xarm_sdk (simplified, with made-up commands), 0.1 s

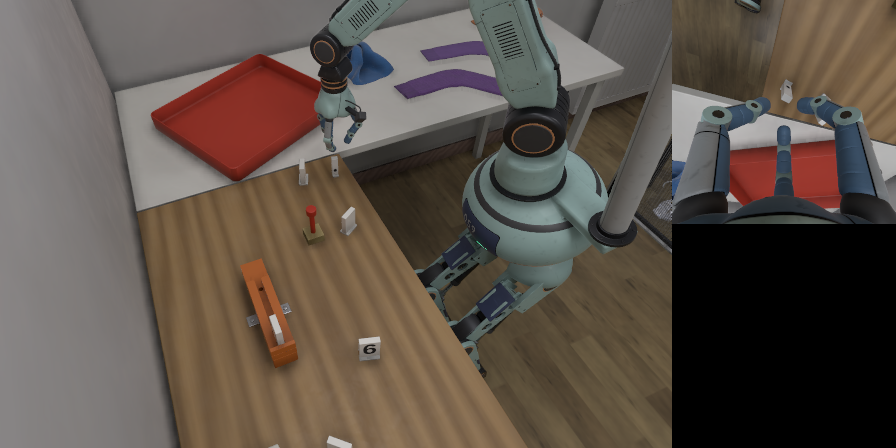R 293 -280 117, 0 1 -100, 98 -22 0, 36, tips 0 -26 147, 22 13 147, -22 13 146. Base. Camera 635 603 879, -23 -62 -75, -92 38 -3
arm.set_servo_cartesian([292.8, -280.2, 116.7, 180.0, -0.4, 77.4])
arm.set_gripper_position(214)
arm.move_thumb(0.0, -26.3, 146.8)
arm.move_index(22.1, 13.0, 146.9)
arm.move_middle(-22.2, 12.8, 146.4)
base.move(0.0, 0.0, 0.0)

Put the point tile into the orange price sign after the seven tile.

arm.set_servo_cartesian([292.5, -281.2, 101.9, 179.9, -0.1, 77.4])
arm.set_gripper_position(218)
arm.move_thumb(0.0, -26.1, 146.8)
arm.move_index(22.8, 13.2, 146.4)
arm.move_middle(-22.6, 13.2, 146.1)
base.move(-0.2, -0.1, 0.0)
